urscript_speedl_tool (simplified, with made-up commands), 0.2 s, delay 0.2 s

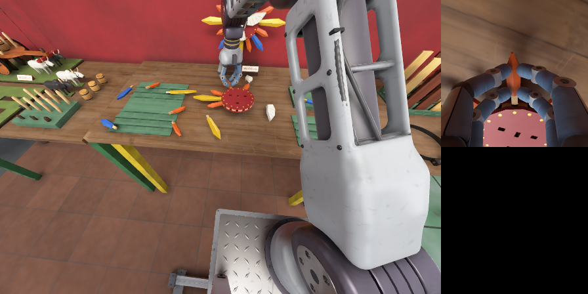R 41 399 648, -1 100 1, 96 1 28, 6, tips 19 -11 145, 18 11 145, -18 10 146, -18 -12 146. Base. Camera 1299, 0 83 56, 100 0 0

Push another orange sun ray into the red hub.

speedl(in_tool([-0.021, 0.001, -0.002, 0.00, 0.00, 0.00]), a=5)
rq_move(255)
set_thumb([0.000, 0.010, -0.008])
set_index([0.000, -0.010, -0.010])
set_middle([0.000, -0.010, -0.010])
set_ring([0.000, 0.010, -0.008])
set_base([0.000, 0.000, 0.00])
